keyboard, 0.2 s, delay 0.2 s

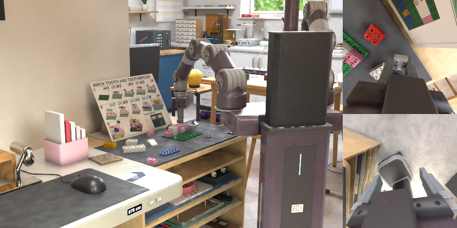R 613 464 2108, 0 100 -1, 99 0 -17, 94. L 45 556 2268, 0 100 1, -4 -1 100, 31. Base. Camera 1319, 0 23 97, 100 0 0

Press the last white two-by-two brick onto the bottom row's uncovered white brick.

L> r10 s47 q17 x10
